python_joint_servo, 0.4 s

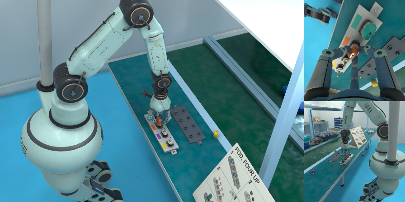R joints 5 31 130 2 11 -7, 340 -31 52, 0 0 -100, 100 0 0, 21, tips 0 -19 147, 16 10 146, -15 10 146. Torso joints 274. Base. Camera -189 -1161 1348, 29 67 -69, 92 -39 1
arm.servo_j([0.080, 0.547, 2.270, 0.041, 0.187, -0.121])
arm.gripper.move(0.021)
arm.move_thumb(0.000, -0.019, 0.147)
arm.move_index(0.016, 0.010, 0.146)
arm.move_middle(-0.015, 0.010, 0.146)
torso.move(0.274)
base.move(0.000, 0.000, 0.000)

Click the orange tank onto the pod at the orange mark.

arm.gripper.move(0.036)
arm.move_thumb(0.000, -0.027, 0.147)
arm.move_index(0.022, 0.014, 0.146)
arm.move_middle(-0.022, 0.013, 0.146)
